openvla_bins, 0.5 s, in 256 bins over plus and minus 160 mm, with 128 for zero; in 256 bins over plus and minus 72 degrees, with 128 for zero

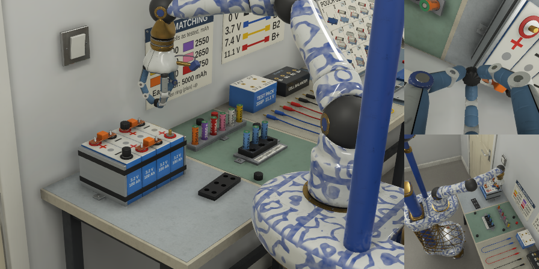R -115 -91 1782, -8 88 48, -67 30 -67, 18, tips 0 -17 146, 15 8 146, -15 8 146. Base. Camera 853, 2 -90 -43

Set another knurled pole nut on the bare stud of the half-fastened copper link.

91 144 120 123 127 121 6 128 128 128 128 128 128 128 128 128 128 128 128
